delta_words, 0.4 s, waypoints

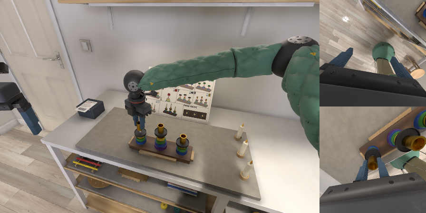R -90 440 517, 0 100 0, 79 0 -62, 26. L -374 259 283, 0 100 0, 100 0 4, 110. Camera 585, 0 55 83, 100 0 0

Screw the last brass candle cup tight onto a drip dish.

R down 4 ccw 3 close 26 L right 0
